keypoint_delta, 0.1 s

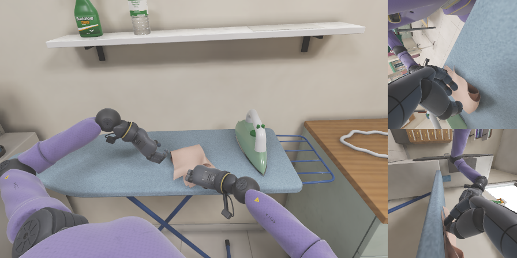R -21 522 556, -25 61 75, -88 -46 7, 0, tips 17 36 105, 26 42 106, 7 42 106. L -137 455 635, 53 52 67, -52 -43 74, 23, tips 17 -21 105, 26 -59 106, 7 -59 106. Camera 1420, -2 51 86, 100 5 0

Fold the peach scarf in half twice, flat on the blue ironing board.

R498485501501500500501500500t501511496i500492496m500495498 L500500500502502497498498503t500500500i500500500m500500500
